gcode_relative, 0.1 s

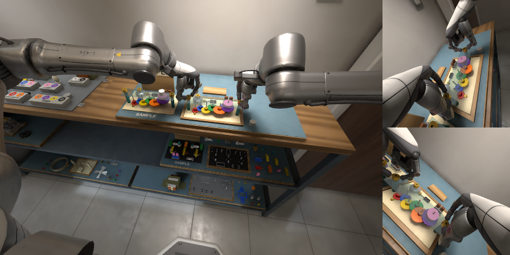R 598 -90 947, 0 0 -100, 99 17 0, 7, tips 17 36 122, 19 70 124, 7 49 67, -12 47 60. L 599 101 947, 0 0 -100, -73 68 0, 8, tips 17 -35 122, 18 -70 123, 7 -48 68, -11 -46 60. Base. Camera 134 13 1296, 67 11 -74, 16 -99 0

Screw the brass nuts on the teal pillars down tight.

T1 G91 G1 X0.0 Y0.0 Z0.0 A0.0 B0.0 C0.0 S11.2
T2 G91 G1 X0.0 Y0.0 Z0.0 A0.0 B0.0 C0.0 S10.5
T2 M100 (thumb) -0.2 1.4 0.0
T2 M100 (middle) 0.0 -0.3 1.4
T2 M100 (ring) 0.0 0.5 1.5
